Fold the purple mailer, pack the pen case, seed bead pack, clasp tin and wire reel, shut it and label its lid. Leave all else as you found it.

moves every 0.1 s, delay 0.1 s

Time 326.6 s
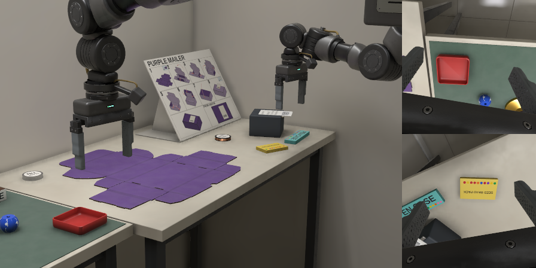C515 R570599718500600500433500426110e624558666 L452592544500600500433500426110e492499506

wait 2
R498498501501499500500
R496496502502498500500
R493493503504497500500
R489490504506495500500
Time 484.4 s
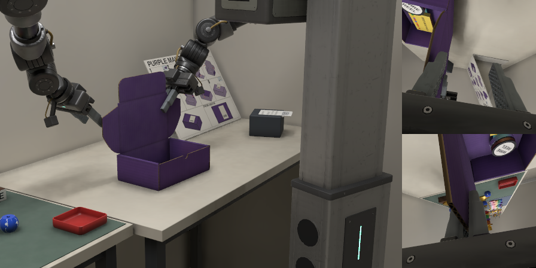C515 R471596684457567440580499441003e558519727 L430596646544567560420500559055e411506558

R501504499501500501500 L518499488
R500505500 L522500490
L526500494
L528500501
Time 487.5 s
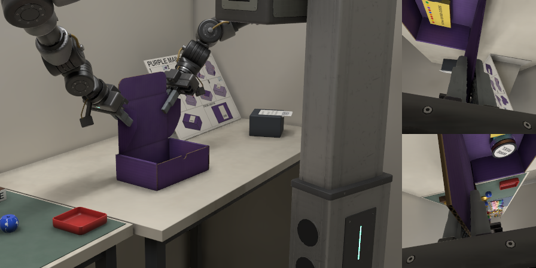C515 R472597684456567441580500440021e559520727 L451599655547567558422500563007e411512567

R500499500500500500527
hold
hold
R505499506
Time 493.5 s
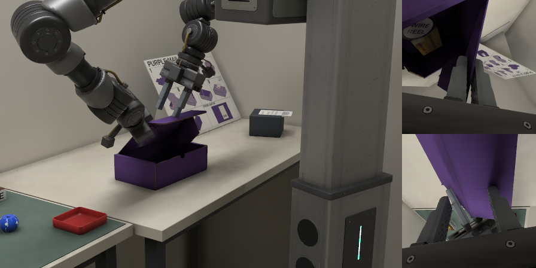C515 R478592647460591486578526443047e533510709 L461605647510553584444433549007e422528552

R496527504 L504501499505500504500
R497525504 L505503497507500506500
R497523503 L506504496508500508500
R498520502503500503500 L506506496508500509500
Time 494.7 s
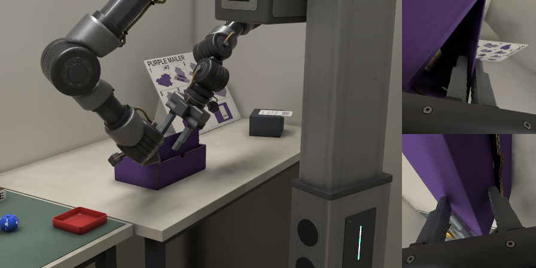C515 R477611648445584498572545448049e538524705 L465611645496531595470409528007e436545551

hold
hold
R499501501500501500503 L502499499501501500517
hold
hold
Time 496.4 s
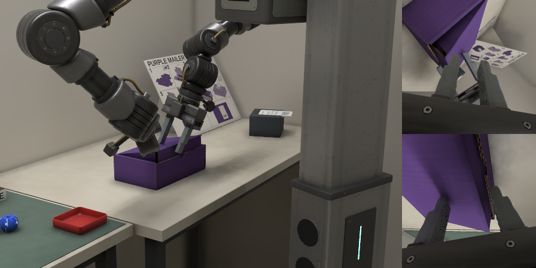C515 R479614646465592483579520442052e538524705 L465601622498546589456420540024e429529536

R502507499491500487500 L496486486486497488500
R501507500492500489500 L497486486486497488500
R500505500493500491500 L497486486486497488500
R500504501495500494500 L497488489489497490500
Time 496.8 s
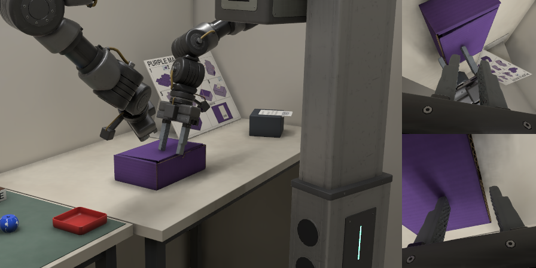C515 R480617646481594472580499441052e536525702 L463595616503563578442438552024e424515531

R500504501497500497500 L498494494
R500505501
hold
hold
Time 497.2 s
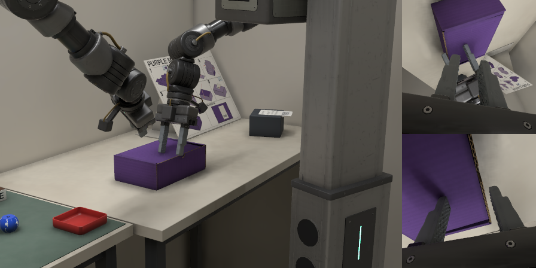C515 R480618646485594468580493441051e535525701 L463593614506568573436446555024e422507529

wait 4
L500500501
hold
hold
hold
R508488509500503499479e505491515
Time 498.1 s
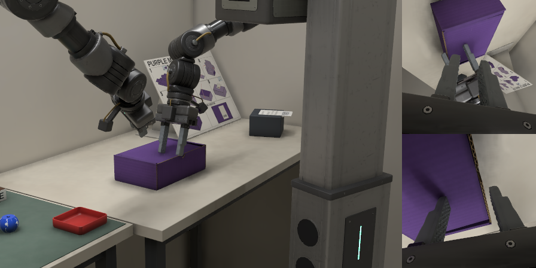C515 R480618646484594468580494441051e535525701 L463593614506568573437446555024e422507529

R516475519500508499500e514485531
R525475530500518500500e530491542
R533488536500526500500e543503542
R538496541499529500500e551508541
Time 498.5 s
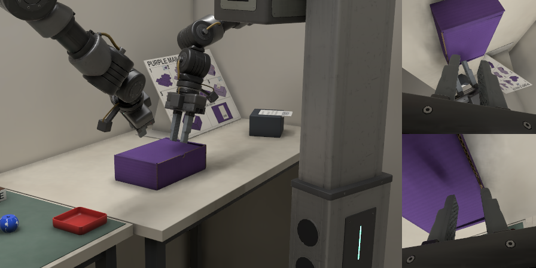C515 R489610656478594473565493424030e545522715 L462593614506568573437446555024e422507529

R539498542499528500500e553507537
R538498542500528500500e553505532
R538498542500528500500e553503528
R538499542499528500500e554502524
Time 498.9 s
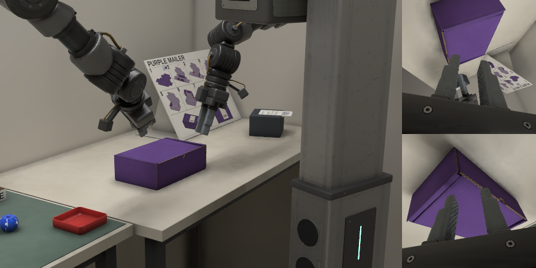C515 R504609674469594483531493405030e567525729 L462593614506568573437446555024e422507529

R538499543499528501500e556501521
R538499543498527503500e561500518
R538499542497525504500
R538499542496525505500
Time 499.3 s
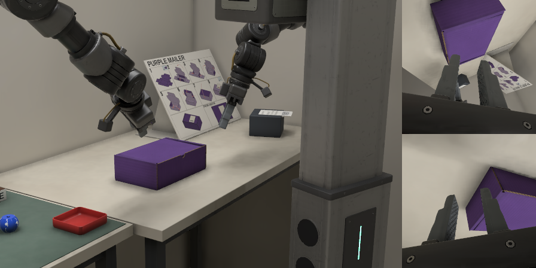C515 R518609689463593492497491400030e584525735 L463593614506568573437446555024e422507529

R538498542495526505500
R538498542495527506500e568493500 L500500500
R539498542495526506500
R538499542494525507500
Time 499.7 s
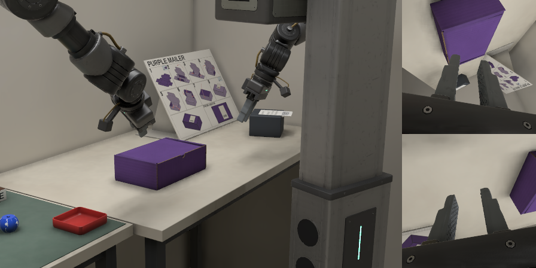C515 R535608708454589503459481411030e619522737 L463593614506568573437446555024e422507529

R538499543493525508500
R538498543493525509500
R538498542493525509500e548484487
R537498542493524510500e541483488
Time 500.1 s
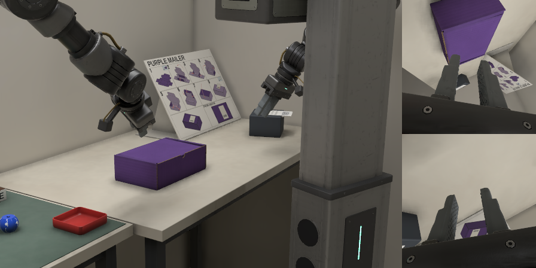C515 R551607726447584511433467433030e642517732 L463593614506568573437446555024e422507529

R537499542492523510500
R538499543491522511500
R538498542490522513500
R538498542489522514500
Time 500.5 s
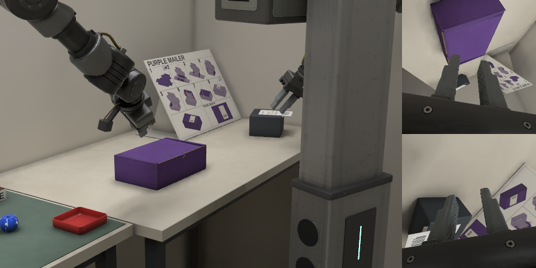C515 R564607741440578518423452458030e653512729 L463593614506568573437446555024e422507529

R539499542489522514500
R538498543489521513500
R538498543489521513500
R537498543489522513500e506497496
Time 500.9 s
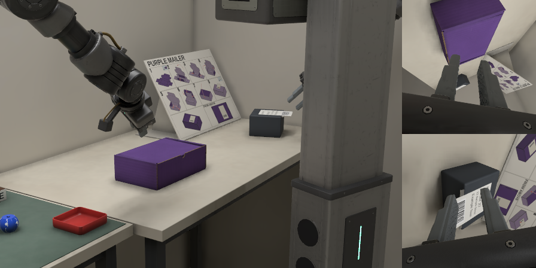C515 R581606761432568527428431494030e662508723 L463593614506568573437446555024e422507529

R536499539490521512500
R522499525494513508500
R509500510
hold
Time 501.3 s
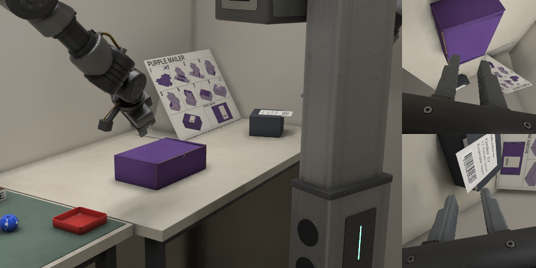C515 R591605772430563534437423515030e663508722 L463593614506568573437446555024e422507529

hold
hold
R492508502502500507500
R485517505503500513500
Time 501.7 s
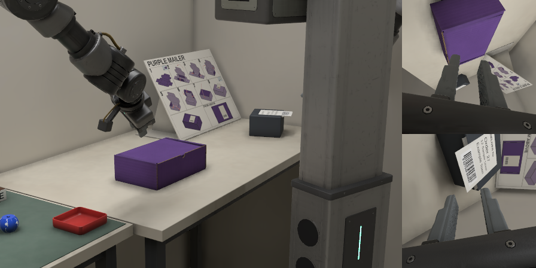C515 R590606772429561534440421514030e662510722 L463593614506568573437446555024e422507529

R481521505504499516500
R481519506504499515500
R480516504502500510500
R480512504501500505500
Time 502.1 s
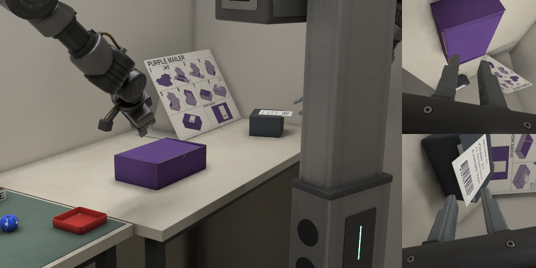C515 R583613774418545535455411510030e655524720 L463593614506568573437446555024e422507529

R481509504501500503500
R485508503
R491505502
hold
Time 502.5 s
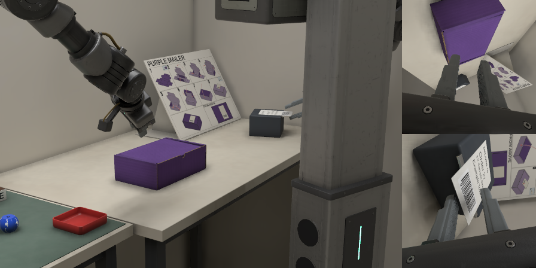C515 R576617776417542536458410509030e647533719 L462593614506568573437446555024e422507529

hold
hold
hold
hold
R500500500500500500470 L500500500500500500508
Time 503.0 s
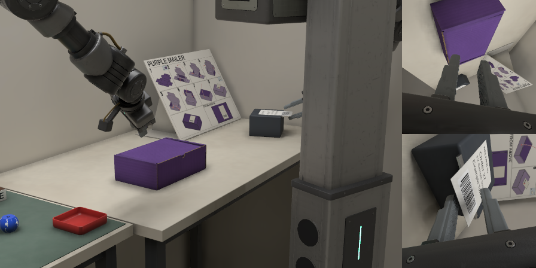C515 R576617776417542536458410509030e647533719 L463593614506568573437446555024e422507529

hold
hold
hold
hold
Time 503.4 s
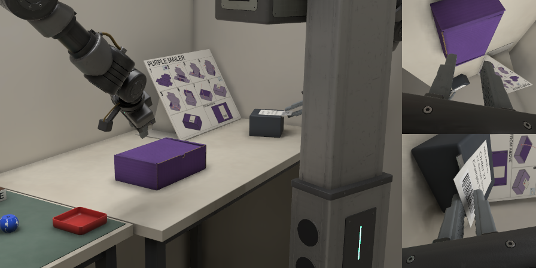C515 R576617776417542536459409509004e648533719 L463593614506568573437446555032e422507529

hold
R502494499499500497500 L495503511495499498500
R504472499498500492500 L486508526488497495500
R505452499497500487500 L478512537483495494500e481498536
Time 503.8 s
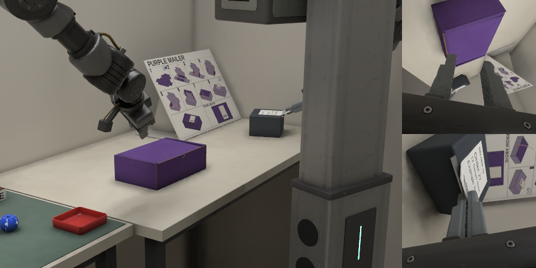C515 R575614776417543536458410509000e651527721 L461594616507571571435449557032e420507532

R505444497496500482500 L474513539481495494500
R495450489495500481500 L473513539480494494500
R480464477496501485500e510463507 L472513539480494494500
R466480468497502490500e497487507 L473513539480493495500
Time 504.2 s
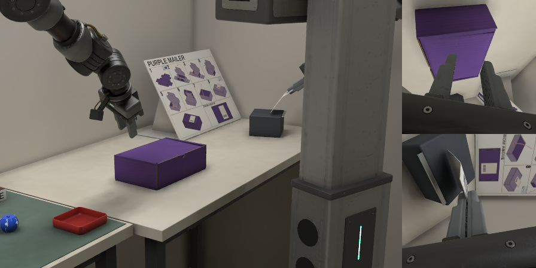C515 R575594773430562534439422514000e661504726 L451599632509585551427471561032e412507554

R458492465498504495500e488504508 L474513539480493496500
R455498464499504498500 L476513539480493496500
R455501464499504500500 L476513538480493496500
R454501463499504500500 L481510530484494497500
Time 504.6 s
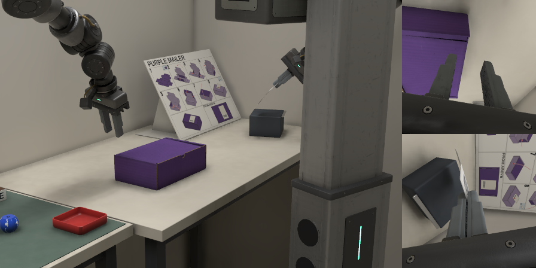C515 R558591759436567537434427519000e655509729 L440604648511595528420492559032e410507583

R454501463500504499500 L491505515491497499500
R454500463500504499500e464527508
R454499461500504499500e460528507
R454499462500504500500e457530504 L500500498500500500500
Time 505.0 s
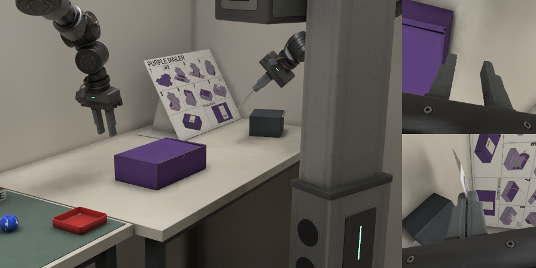C515 R540591744439568540435428524000e640520731 L436606654512598517417500556032e411507592

R455501463500504500500e455532500
R454501464500504499500
R454501464500504499500
R454500463500504500500e450537483
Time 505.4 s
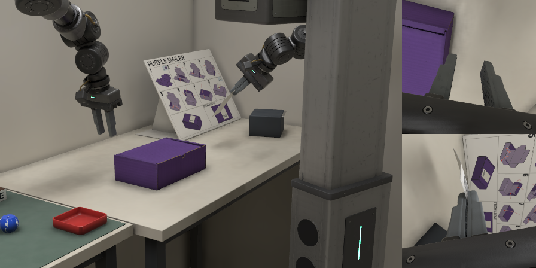C515 R521591729442569543436428527000e621534730 L436606654512598517417500556032e411508592

R455501462500504500500e448532482
R455500462500504499500e441522485
R455500464500504499500e435511489
R454500464500504500500e434506487
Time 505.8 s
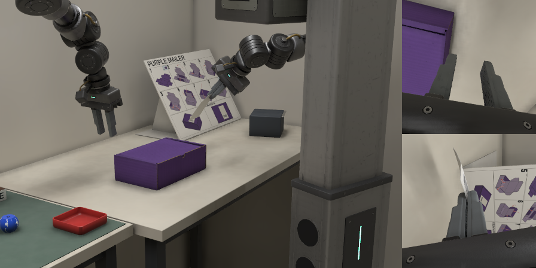C515 R505592715444569546437429531000e604543725 L436606654512598517417500556032e411508592

R453501464500504500500e435505482
R455501464500504500500
R455500462500505500500
R455499462500505500500
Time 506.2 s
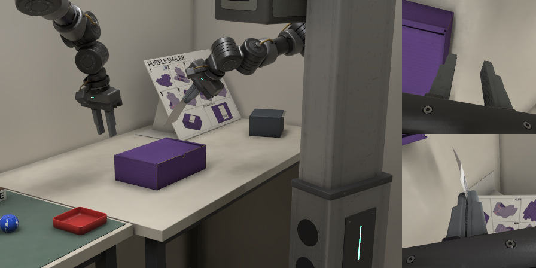C515 R486592701447570549438429534000e578545717 L436606654512598517417500556032e411508592

R454500463500504500500
R455500464500504500500
R455500463500504500500
R465500470500503500500
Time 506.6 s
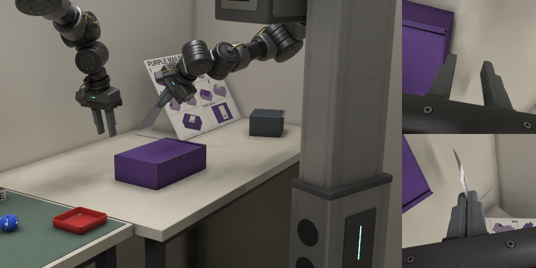C515 R466592684451570553441429539000e553547696 L436606654512598517417500556032e411508592

R482500484
hold
hold
hold
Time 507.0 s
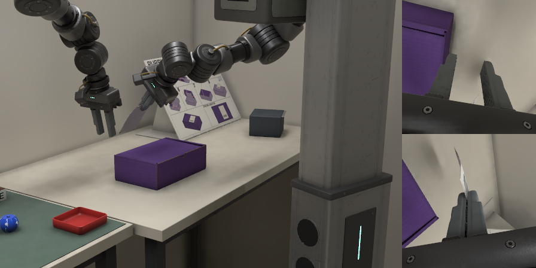C515 R459592678453570554442429540000e548547691 L436606654512598517417500556032e411508592

hold
hold
L500500498
L500500498
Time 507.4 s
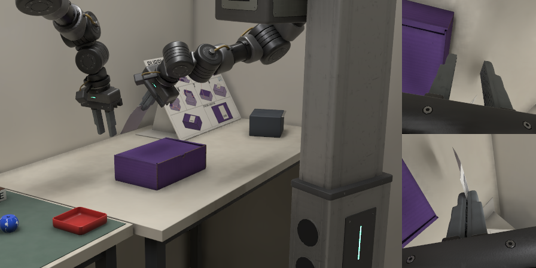C515 R459592678452570554442429540000e548547691 L436606654512598517417500556032e411508592

hold
hold
hold
hold
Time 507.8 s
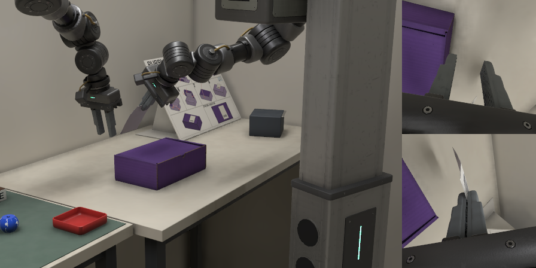C515 R459592678452570554442429540000e548547691 L436606654512598517417500556032e411508591

B499500500
B490500500
B475500500
R502498497 B462500499
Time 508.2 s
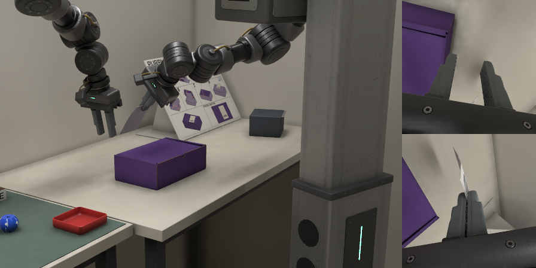C515 R459593677452570553441430540000e549547690 L437607653512598517417500556032e412508590

B456500499
B458500499
B469500499
B487500499
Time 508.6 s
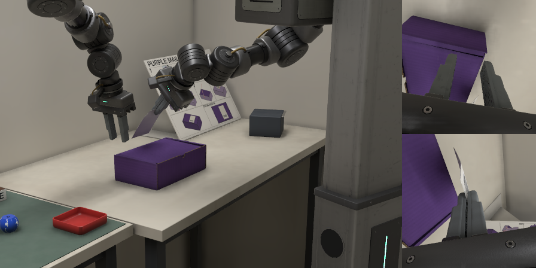C515 R472592659452569554442429539000e562547673 L450605635511598518417499556032e425508573

hold
hold
hold
hold
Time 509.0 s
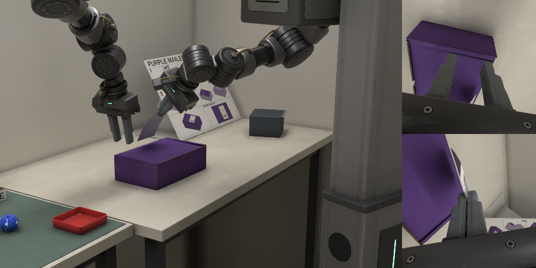C515 R472593661453570554442430540000e562547673 L450607637512598517417500556032e425508574

hold
hold
hold
hold
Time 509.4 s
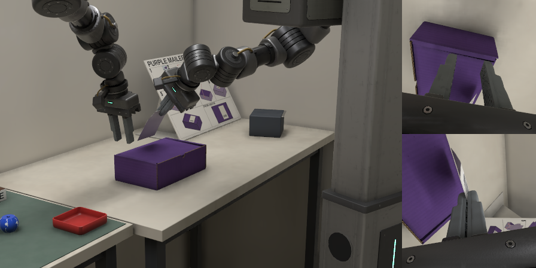C515 R473592659452569554442429540000e562547673 L450606635512598518417500556032e425508573

hold
hold
R502502497
R501507497500499500500
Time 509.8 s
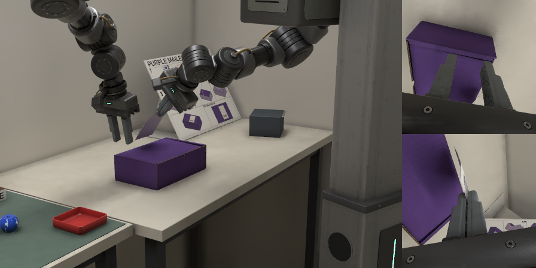C515 R472592660452570554442429540000e562547673 L450606636512598517417500556032e425508573

R500512499
R500513500
R501511499
R504509498
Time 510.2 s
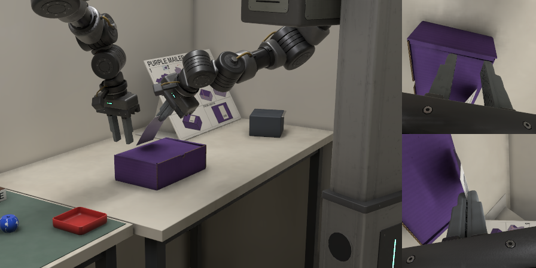C515 R472597659452570553441429539000e563548671 L450606636512598517417500556032e425508573

R508510496501500502500e502503498
R511512493502500503500e502502498 L502500502
R512515492503500504500e500502496 L510501515
R511517492503500505500e499502495 L520501529
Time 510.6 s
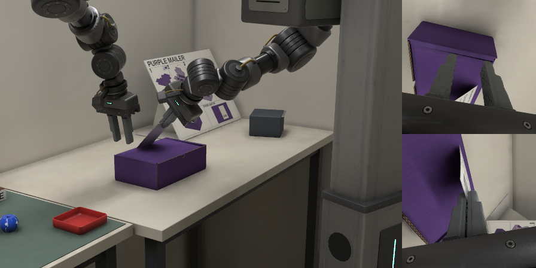C515 R475601658450568554443428538000e563549671 L450606636512598517417500556032e425508574

R511519493504500505500e499504492 L526502537500499500500
R510520495504500505500e500506488 L526503538
R508522495504500506500e503509483 L526506538
R506522495504500506500e504511480 L525510536
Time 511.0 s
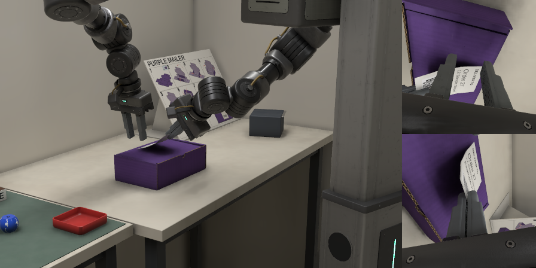C515 R480609655445561558449421534000e564552666 L460608651512598517417500556032e431512591

R504514497e504508485 L522516531
L518520526
L512520518
R500500500500500500500 L506517509
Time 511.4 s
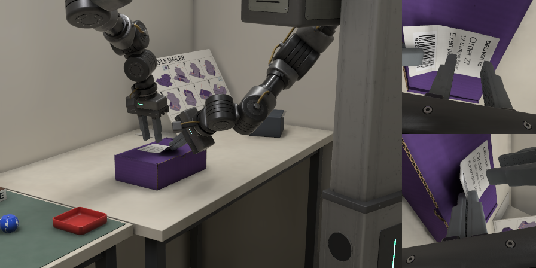C515 R481614654443556559452418532000e565554662 L468614663512598517417500556032e440517602

L502510503
hold
hold
R500499500500500500516
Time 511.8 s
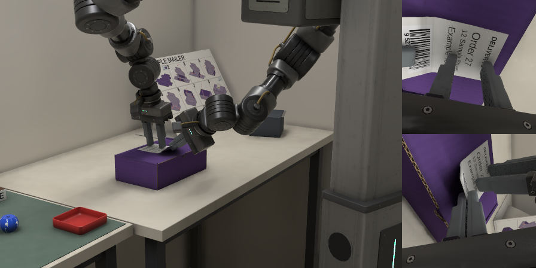C515 R481614654443556559452418532000e565554662 L469618664512598517417500556032e441519603

hold
hold
hold
R502499498
